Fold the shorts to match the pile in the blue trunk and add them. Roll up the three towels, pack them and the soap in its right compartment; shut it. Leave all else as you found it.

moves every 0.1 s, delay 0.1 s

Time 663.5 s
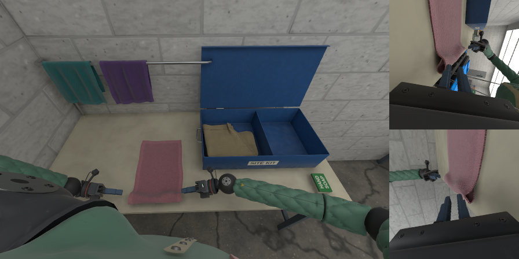C549 R486698321406535497534593514016e645637272 L414699319594535503535407487016e319562300 E520549

R499496495454517498500e498473532 L503496495453482500500
R498497496454517497500e496476530 L503497495454482500500
R497497496454517497500e494478529 L504497496454482499500
R497498496454518498500e493480527 L505497497455482499500
R497497497454519498500e492481525 L505497497453481499500
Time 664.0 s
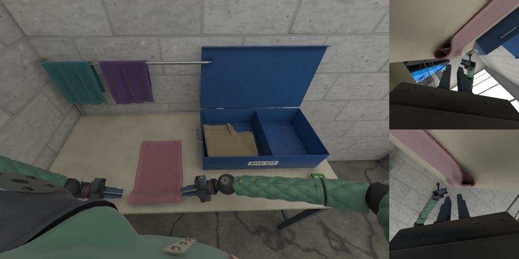C550 R484698319407537497529568433016e645624286 L415698317593537503525431568016e319561300 E520549

R496498497454518498500 L504498497454481499500
R497498498455518498500 L504498498454482499500
R497499498455518498500 L505498499454482499500
R496498499455518499500 L505499499454482499500
R495499499455518499500 L505499499455482499500
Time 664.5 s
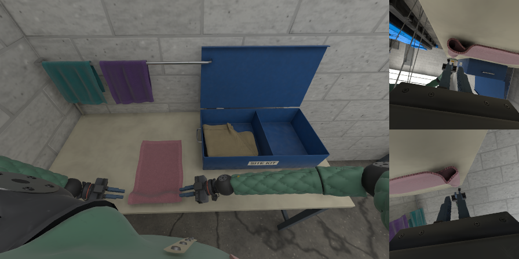C550 R483697319407538498500493400016e642616296 L418697317593537503494507600016e319561300 E520549

R495499499455517499500 L506498499455481499500
R495499498456517499500 L507498499456481499500
R495499498456518499500 L507499498456482498500
R494498498456518498500 L507499498456482498500
R493498499456517499500 L508499499455482499500
